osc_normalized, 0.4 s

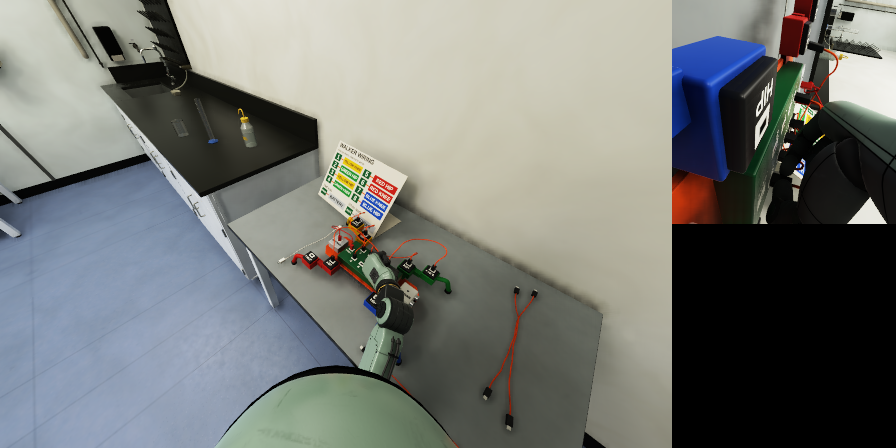R 577 -179 95, 66 -59 -46, 69 73 6, 1, tips 22 41 129, 25 67 131, 8 54 76, -13 52 67. Base. Head 0 44. Camera 112 0 736, 72 0 -69, 0 -100 0

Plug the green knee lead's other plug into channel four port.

[0.000, 0.000, 0.000, 0.000, 0.000, 0.000, 1.00, -0.011, -0.046, 0.027, -0.010, 0.042, 0.031, 0.000, 0.000, 0.000, 0.000, 0.000, 0.000, 0.000, 0.000, 0.000, 0.000, 0.000]
